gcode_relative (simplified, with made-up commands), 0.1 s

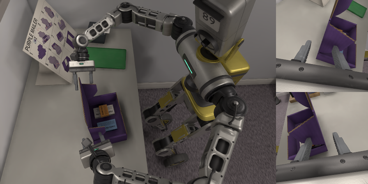R 543 -108 150, 12 80 -59, 99 -14 0, 54. L 541 143 150, 12 -80 -58, -99 -15 0, 55. Base. Camera 495 419 892, -21 -50 -84, -96 27 8

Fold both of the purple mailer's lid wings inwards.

T1 G91 G1 X1.5 Y2.4 Z-0.1 A0.7 B0.0 C3.9 S54.4
T2 G91 G1 X1.9 Y-2.5 Z-0.1 A-0.4 B0.0 C-3.6 S54.7
